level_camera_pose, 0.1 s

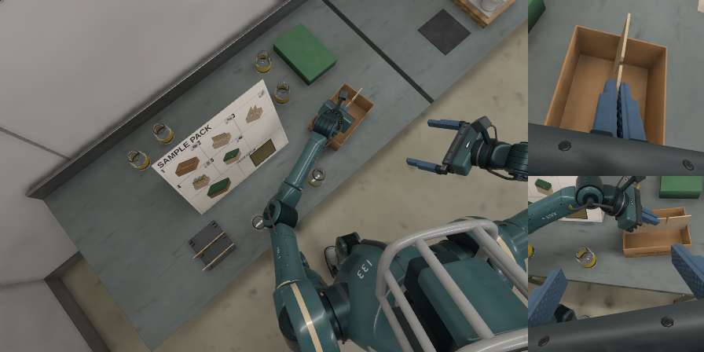R 407 749 252, -62 67 41, 53 -3 85, 110. L 286 1005 463, 49 65 58, 76 0 -64, 2. Base. Camera 1121, 0 98 21, 100 0 0
R602687313438567541553497585110 L572751366549565558576500436002 B500500500

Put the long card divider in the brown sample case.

L572756366549565558576500435000
